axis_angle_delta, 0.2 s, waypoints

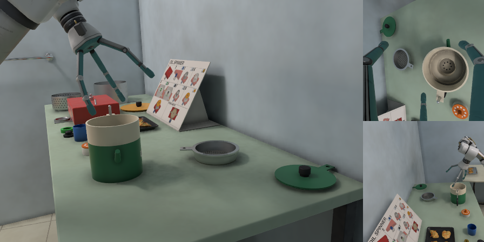R 522 -47 220, 42 -32 -85, -67 52 -53, 175, tips 0 -96 200, 84 48 199, -84 48 199. Base. Camera 350 -849 342, 37 90 -24, 92 -40 -4

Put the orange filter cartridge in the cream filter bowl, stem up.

position: -0.3 0.8 0.3; rotation: 0.93 0.10 0.36 2.7; gripper: 17.3; thumb: 0.0 0.5 0.0; index: -0.6 -0.2 0.0; middle: 0.5 -0.3 0.0
base: 0.0 0.0 0.0
